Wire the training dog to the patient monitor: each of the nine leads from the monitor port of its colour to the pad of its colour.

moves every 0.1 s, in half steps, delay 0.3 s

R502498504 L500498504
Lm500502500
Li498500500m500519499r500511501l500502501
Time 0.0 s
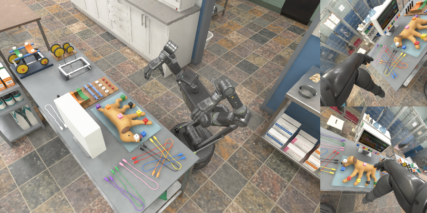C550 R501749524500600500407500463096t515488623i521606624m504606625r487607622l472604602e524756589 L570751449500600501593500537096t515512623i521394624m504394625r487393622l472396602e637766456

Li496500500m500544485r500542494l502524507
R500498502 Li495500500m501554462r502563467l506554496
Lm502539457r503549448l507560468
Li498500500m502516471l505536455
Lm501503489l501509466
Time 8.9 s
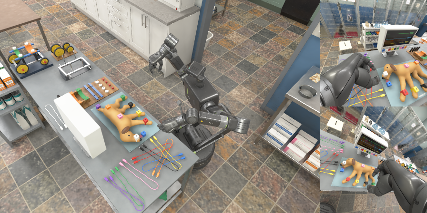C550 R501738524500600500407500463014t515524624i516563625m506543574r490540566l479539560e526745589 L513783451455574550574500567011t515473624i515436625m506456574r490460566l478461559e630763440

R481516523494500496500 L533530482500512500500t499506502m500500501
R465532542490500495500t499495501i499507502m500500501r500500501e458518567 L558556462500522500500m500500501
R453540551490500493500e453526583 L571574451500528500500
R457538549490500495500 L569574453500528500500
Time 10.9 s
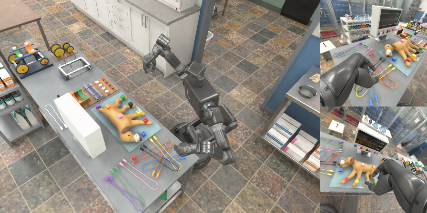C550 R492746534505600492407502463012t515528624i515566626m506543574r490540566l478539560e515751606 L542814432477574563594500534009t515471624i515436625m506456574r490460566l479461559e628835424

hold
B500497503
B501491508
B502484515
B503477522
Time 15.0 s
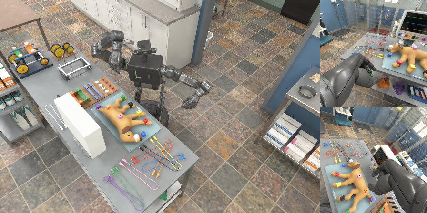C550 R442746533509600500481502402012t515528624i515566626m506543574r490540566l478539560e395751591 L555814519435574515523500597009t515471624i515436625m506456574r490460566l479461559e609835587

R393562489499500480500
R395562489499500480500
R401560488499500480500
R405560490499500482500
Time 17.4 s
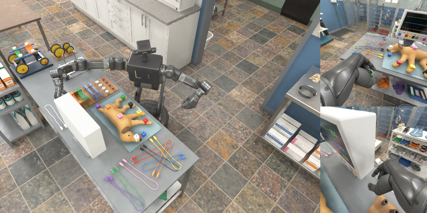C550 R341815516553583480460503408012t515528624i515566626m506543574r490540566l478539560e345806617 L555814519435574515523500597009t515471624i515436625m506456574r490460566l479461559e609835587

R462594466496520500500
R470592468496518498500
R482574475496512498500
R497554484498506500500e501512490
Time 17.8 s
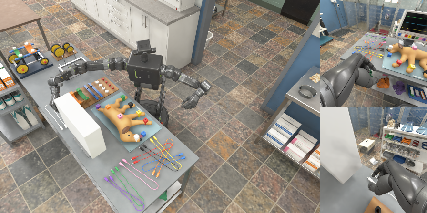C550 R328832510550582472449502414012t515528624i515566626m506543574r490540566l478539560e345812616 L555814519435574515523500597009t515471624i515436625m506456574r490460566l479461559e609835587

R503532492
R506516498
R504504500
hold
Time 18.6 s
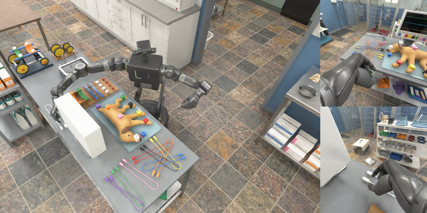C550 R325851504548581465441500419012t515528624i515566626m506543574r490540566l478539560e345817613 L555814519435574515523500597009t515471624i515436625m506456574r490460566l479461559e609835587

R520522475
R526534468500498502500
R519534479
R506524494
R502516502
R500506502
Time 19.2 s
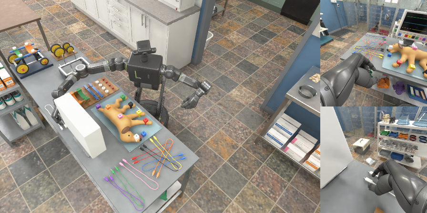C550 R328855500548581466442500419012t515528624i515566626m506543574r490540566l478539560e346818610 L555814519435574515523500597009t515471624i515436625m506456574r490460566l479461559e609835587

hold
R500500500
hold
hold
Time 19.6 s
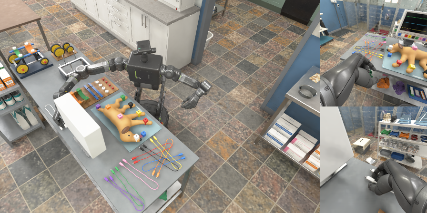C550 R329859499547581466442500419011t515528624i515566626m506543574r490540566l478539560e347820609 L555814519435574515523500597009t515471624i515436625m506456574r490460566l479461559e609835587

R500498502t500502500i500497500
Rt500505500i500495500
Ri500494500
Rt500504500i501494500
Rt500503500i501494500
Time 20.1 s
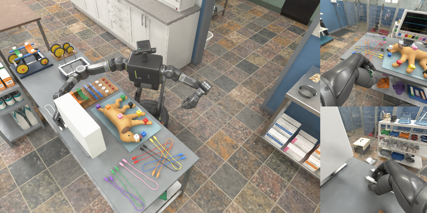C550 R329859498548581466442500419011t515528624i515565626m506543574r490540566l478539560e347820609 L555814519435574515523500597009t515471624i515436625m506456574r490460566l479461559e609835587

Rt499501500i500497500
Rt500508497i501490496m500500499r500500499l501500499
R500494504t501517494i503482492m500500497r500500497l501500497
R505482510t501514495i502486494
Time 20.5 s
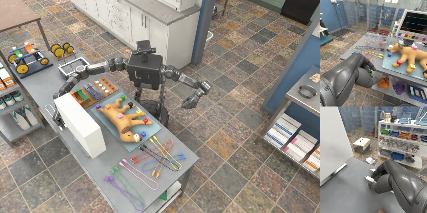C550 R328859498547581466442500419004t515533624i516559626m506543574r490540566l478539560e347820609 L555814519435574515523500597009t515471624i515436625m506456574r490460566l479461559e609835587

R509462517t502511497i502491497m500500497r500500497l501500497
R511434519m500500497r500500497
R509412515m500500497r500500497l500500498
R505394510500508494500t502510497m500500497r500500497l500500498
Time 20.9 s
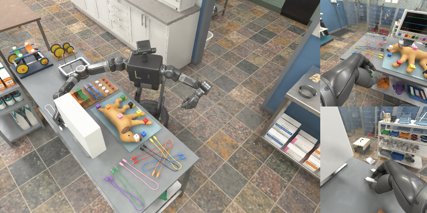C550 R329858499547581466442500419001t514534624i516556625m506544572r490540564l479540558e346820609 L555814519435574515523500597009t515471624i515436625m506456574r490460566l479461559e609835587

R503386508499516486500
R500380506501524482500i501490496m500500497r500501497l500501498
R500382506501526480500e504456494
R502382504501528478500m500500497l500501498
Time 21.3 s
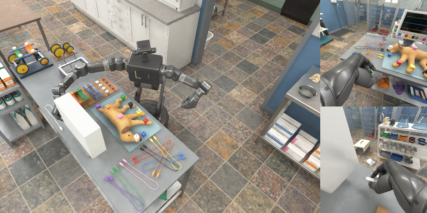C550 R330843502548581465440500420002t515534624i517557625m506544568r491540560l479540555e345815613 L555814519435574515523500597009t515471624i515436625m506456574r490460566l479461559e609835587

R504384504500528476500m500500497r499501499l500501498
R510382507500530476500
R519384513501530478500t503510497m500501499r499501499
R534390524501528478500
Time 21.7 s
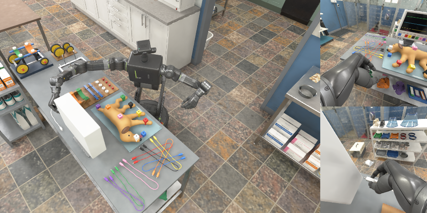C550 R330819502551574456428510431002t515534624i516557625m506544565r491541557l479541553e346807612 L555814519435574515523500597009t515471624i515436625m506456574r490460566l479461559e609835587

R550400533501528478500
R569418542501528478500r500501499
R583436549503528478500t502511496i501489496
R596458552502528476500t502514495i502486495
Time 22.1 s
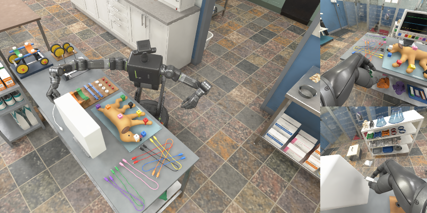C550 R334797504553566446418522447002t516534624i516557625m506545563r490542556l478542551e347799610 L555814519435574515523500597009t515471624i515436625m506456574r490460566l479461559e609835587

R605476549500528476500t503516495i503484494r500501500e496490528
R610496533500528476500t503518493i503481492
R613512513502528476500t503520492i503479491
R609528485502528476500t503523491i504477489
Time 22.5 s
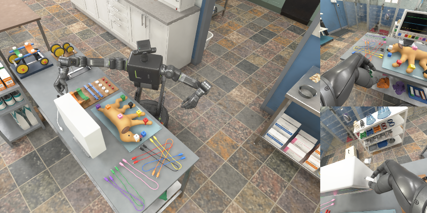C550 R349783513550558436414536465002t516534623i516557625m506545563r490542556l478542551e347795615 L555814519435574515523500597009t515471624i515436625m506456574r490460566l479461559e609835587

R602544463503528478500i503476489
R589554444500528476500t506517494i497479490m500500499
R576556435500526476500t509510497i499486494
R567558427500528476500t508508498i501490497e532490430
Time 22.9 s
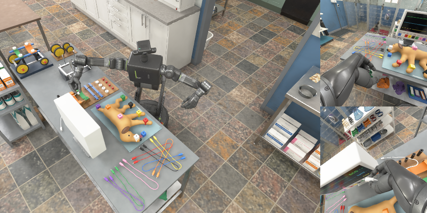C550 R371784515545551427415550482000t514536623i523556625m506545563r490543556l478542551e347793615 L555814519435574515523500597009t515471624i515436625m506456574r490460566l479461559e609835587

R565560426501528478500
R563558426501528478500t502511496i502489496
R563558426500528476500t501510497i502490496
R563560426500530476500t500509497
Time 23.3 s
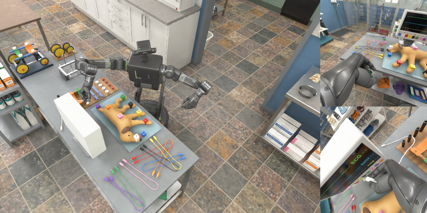C550 R387796502538545419422563499002t517534624i516557625m506545562r490543556l478542551e353792601 L555814519435574515523500597009t515471624i515436625m506456574r490460566l479461559e609835587

R563560426501530478500t500511497i502489496
R561560426501528478500t500509497i501490496
R561558426501528478500t501510497i502488496
R557558424501528478500t502513496i502486495
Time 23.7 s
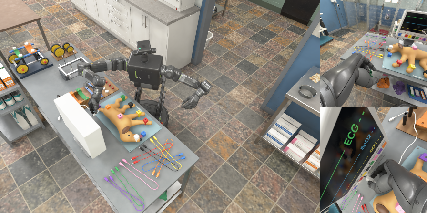C550 R398806488529541413432573512002t518534624i516558625m507545562r490543556l478542551e362792585 L555814519435574515523500597009t515471624i515436625m506456574r490460566l479461559e609835587

R555558424501528478500t502516495i503484494
R538550439499520484500t500518494i503480492
R523536456497510490500t501520492i504477490
R506522474t502523491i505475489
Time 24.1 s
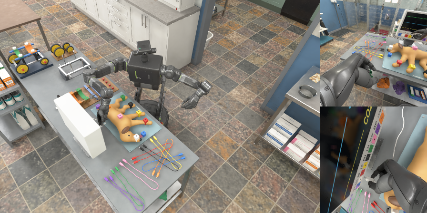C550 R412820470516538409450583526002t517534624i516557625m507545562r490543556l478542551e377796570 L555814519435574515523500597009t515471624i515436625m506456574r490460566l479461559e609835587

R499510486t502516495i504481493
R498504494500500500500t501509497i502488496
Rt502510497
Ri499488495
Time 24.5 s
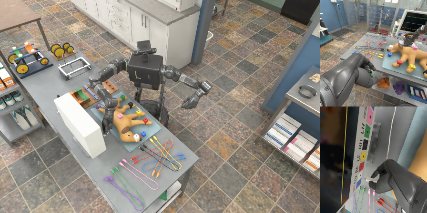C550 R418829460510537407460586530001t515535623i516557625m507545562r490543556l478542551e387801562 L555814519435574515523500597009t515471624i515436625m506456574r490460566l479461559e609835587

hold
hold
hold
R498496504
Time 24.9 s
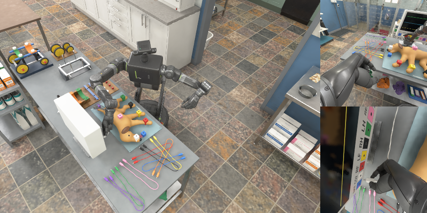C550 R418829459510537408460586530002t513534624i517557626m506545562r490543556l478542551e388801562 L555814519435574515523500597009t515471624i515436625m506456574r490460566l479461559e609835587

R496496504
hold
hold
hold
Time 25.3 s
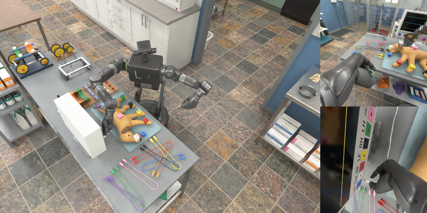C550 R418829459510537408459586530002t513534624i517557625m506545562r490543556l478542551e388801562 L555814519435574515523500597009t515471624i515436625m506456574r490460566l479461559e609835587

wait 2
R505490512
R510480523
R510466537500502502500
R507456550498502506500
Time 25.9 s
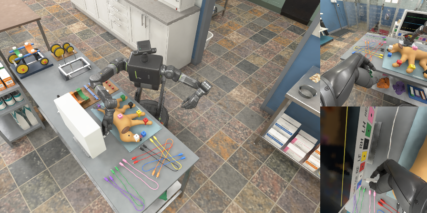C550 R418829459510537408459586530002t513534624i517557625m506545562r490543556l478542551e388801562 L555814519435574515523500597009t515471624i515436625m506456574r490460566l479461559e609835587

R498440562497504512500
R485428571497504516500t504512496i501487495
R473420574497506518500t504515495i502484494
R465418574497506518500t504518494i502482493
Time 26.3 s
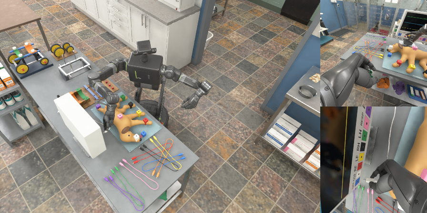C550 R419822467508536407457585530002t513534624i517557625m506545562r490543556l478542551e385798564 L555814519435574515523500597009t515471624i515436625m506456574r490460566l479461559e609835587

R458418571497506520500t504520493i503480491e471452540
R452418569497506520500t505522492i504477490e475452542
R450418569497506520500t505524490i505475488e471458546
R450422569497506520500e473466544
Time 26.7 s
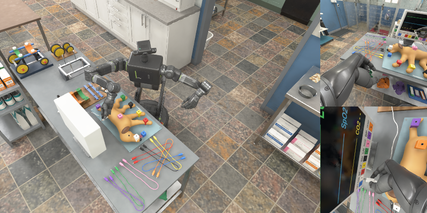C550 R414807481500535406448580530001t513535624i516557626m507545562r490543556l478542551e378790571 L555814519435574515523500597009t515471624i515436625m506456574r490460566l479461559e609835587

R450416567495506518500e477462546
R450420567497506518500e479454553
R448422567497506520500t505521492i504478490e482446563
R444422568497506520500t504518494i503481492e485442573
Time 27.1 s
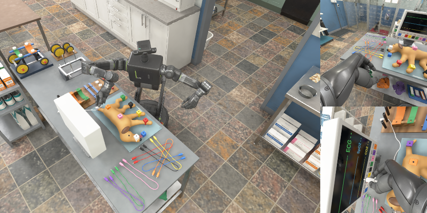C550 R405793493493532406439574530001t513535623i516556625m507545562r490543556l478542551e372781580 L555814519435574515523500597009t515471624i515436625m506456574r490460566l479461559e609835587

R438426564495506520500t503511497i502488496r500500499e481458571
R432428561495506518500t503510497
R423434555497506518500t503511497
R415440550497508520500
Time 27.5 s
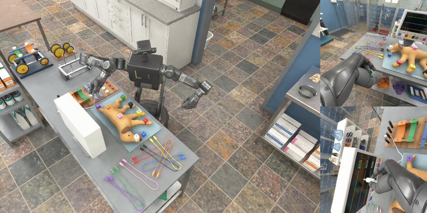C550 R393775508484528405430564531001t513535624i516556625m507545562r490543556l478542551e368771593 L555814519435574515523500597009t515471624i515436625m506456574r490460566l479461559e609835587

R409448544497508520500
R402454540495506520500
R398460535495506520500
R394466531495506520500t503513496i502487495
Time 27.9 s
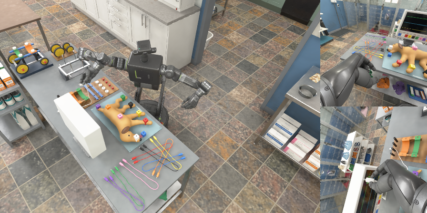C550 R378763518477523406423555532002t513534624i517557626m506545562r490543555l478542551e363769605 L555814519435574515523500597009t515471624i515436625m506456574r490460566l479461559e609835587

R392470527495506520500t502512497i501488496
R389472525495506520500
R391472525495506518500t503513496i502487495
R393472525495506518500t503515495i503484494
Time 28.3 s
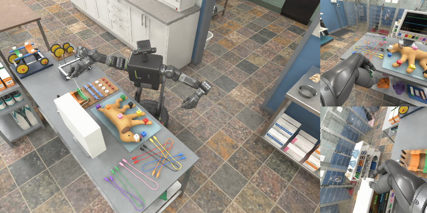C550 R357755524470517406417545534002t513534624i517557626m506545562r490543555l478542551e356773614 L555814519435574515523500597009t515471624i515436625m506456574r490460566l479461559e609835587

R393468523495506520500t503518494i503481492
R395460523495506520500t504520493i503479491
R401448522495506520500t504522491i504477489
R411436522495506520500t505525490i505475488
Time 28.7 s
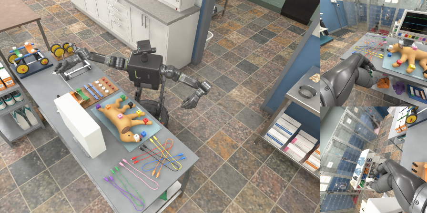C550 R335749529465510407413535536001t513534624i517557626m506545562r490543555l478542551e351780621 L555814519435574515523500597009t515471624i515436625m506456574r490460566l479461559e609835587

R425420519495508520500
R443408514495508520500t505524490
R463394510495506520500
R476388508495506520500
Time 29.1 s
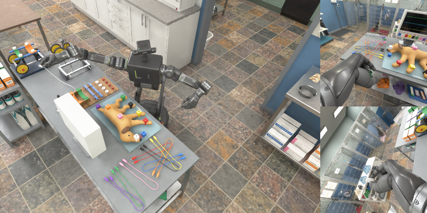C550 R315739533461503408411523539001t512535624i517556626m506545562r490543555l478542551e349783625 L555814519435574515523500597009t515471624i515436625m506456574r490460566l479461559e609835587

R490384505495506520500
R498384502495506520500
R502384502495506520500
R502386504495506518500
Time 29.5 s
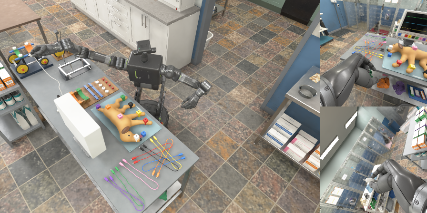C550 R308721534458496410410514542001t512535624i516556626m507545562r490543555l478542551e353776620 L555814519435574515523500597009t515471624i515436625m506456574r490460566l479461559e609835587

R502402504495504514500
R502426504
R500458504e541466481
Re520482495
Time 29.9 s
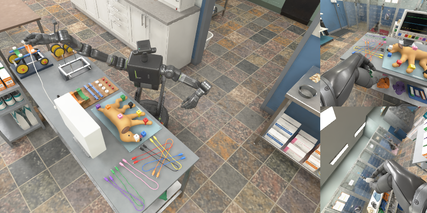C550 R307695534455487412411501545001t512535624i516556625m506545562r490543555l478542551e362765612 L555814519435574515523500597009t515471624i515436625m506456574r490460566l479461559e609835587

hold
R498498504
hold
hold
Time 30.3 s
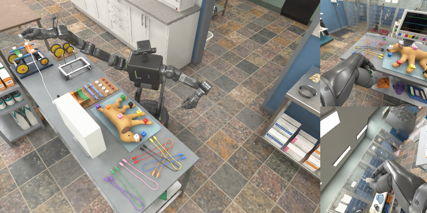C550 R308687534455485412411500546001t512535624i516556625m507545562r490543555l478542551e371758608 L555814519435574515523500597009t515471624i515436625m506456574r490460566l479461559e609835587

hold
hold
hold
hold
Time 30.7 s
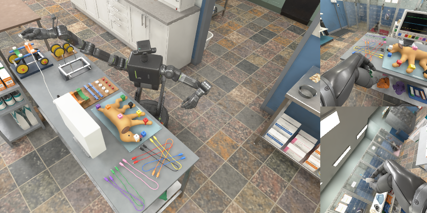C550 R307687534455485412411500546001t512535624i516556625m506545562r490543555l478542551e371758608 L555814519435574515523500597009t515471624i515436625m506456574r490460566l479461559e609835587

hold
hold
hold
hold
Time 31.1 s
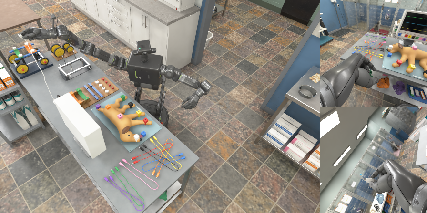C550 R308687534455485412411500546001t512535624i516556625m507545562r490543555l478542551e371758608 L555814519435574515523500597009t515471624i515436625m506456574r490460566l479461559e609835587

hold
hold
hold
hold
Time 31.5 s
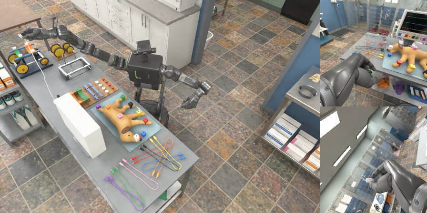C550 R307688534455485412411500546001t512535624i516556625m507545562r490543555l478542551e371758608 L555814519435574515523500597009t515471624i515436625m506456574r490460566l479461559e609835587

hold
hold
hold
R510484501498498502500
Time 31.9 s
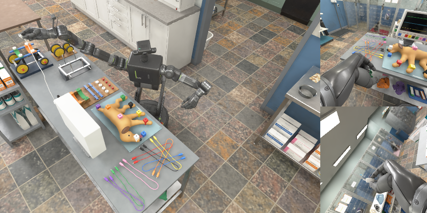C550 R307688534455485412411500546001t512535624i516556625m507545562r490543555l478542551e371758608 L555814519435574515523500597009t515471624i515436625m506456574r490460566l479461559e609835587

R524470500498496502500
R544454499496494502500
R562446498494492502500t506521492i504479491
R578444499490490503500t505514496i503486495
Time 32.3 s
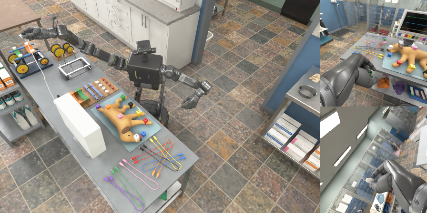C550 R309686534456484412411500545001t512535624i516556625m507545562r490543555l478542551e371757608 L555814519435574515523500597009t515471624i515436625m506456574r490460566l479461559e609835587

R590448502490488503500t504511497i502489496
R598456504490486503500
R602464503490486505500
R605472505490486505500
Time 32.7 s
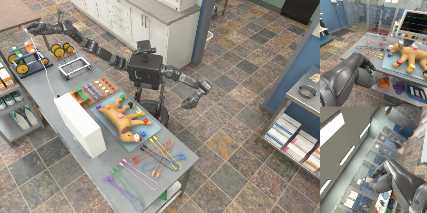C550 R322676533461479410408500539001t513534624i517557626m506545562r490543555l478542551e378752606 L555814519435574515523500597009t515471624i515436625m506456574r490460566l479461559e609835587

R605478505490488505500
R605480507490486503500t502515495i502486495
R603484507492486503500t503517494i503484493
R589488506492488503500t502512496i502489496
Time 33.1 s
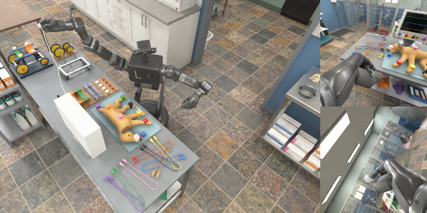C550 R343669533470473408405500531002t514534624i516557626m506545562r490543555l478542551e379750609 L555814519435574515523500597009t515471624i515436625m506456574r490460566l479461559e609835587

R569490506494492502500
R536494504
hold
hold
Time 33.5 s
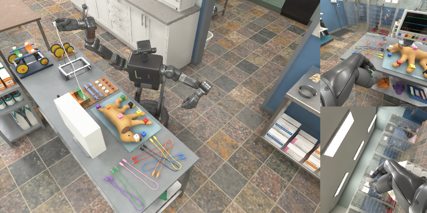C550 R363666534479467408403500523002t513534624i517557626m506545562r490543555l478542551e381748611 L555814519435574515523500597009t515471624i515436625m506456574r490460566l479461559e609835587

hold
R496498504
hold
R498498506
